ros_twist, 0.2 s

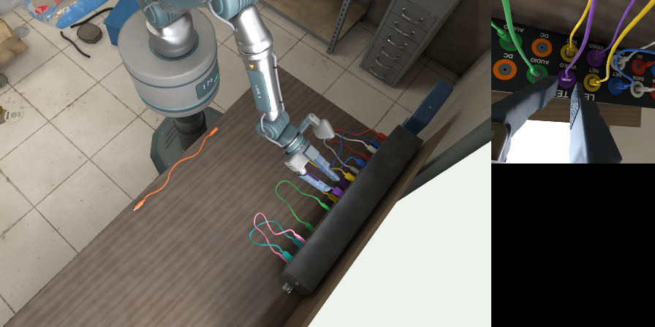R 722 -179 132, 90 -7 -43, 14 98 13, 27. Base. Camera 658 -609 1067, -18 34 -92, 87 50 1

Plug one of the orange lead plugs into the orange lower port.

twist: {linear: {x: -0.163, y: 0.031, z: 0.098}, angular: {x: 0.01, y: 0.02, z: 0.09}}
gripper: {position: 0.027}
cmd_vel: {linear: {x: 0.000, y: 0.000}, angular: {z: 0.00}}
